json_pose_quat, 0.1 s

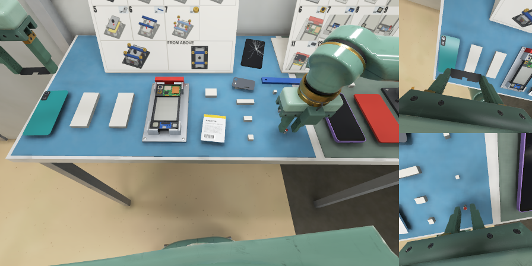R 409 -263 850, 0 0 -100, -11 -99 0, 22. L 538 313 984, 0 0 -100, -9 -100 0, 67. Base. Camera 176 -7 1256, 51 -5 -86, -11 -99 0
{"right": {"position": [0.409, -0.263, 0.850], "rotation": [0.000, 0.999, -0.053, -0.002], "gripper": 0.022}, "left": {"position": [0.538, 0.313, 0.984], "rotation": [0.000, 0.999, -0.043, 0.001], "gripper": 0.067}, "base": [0.000, 0.000, 0.000]}

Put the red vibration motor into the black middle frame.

{"right": {"position": [0.408, -0.263, 0.846]}, "left": {"position": [0.538, 0.313, 0.983], "gripper": 0.063}}
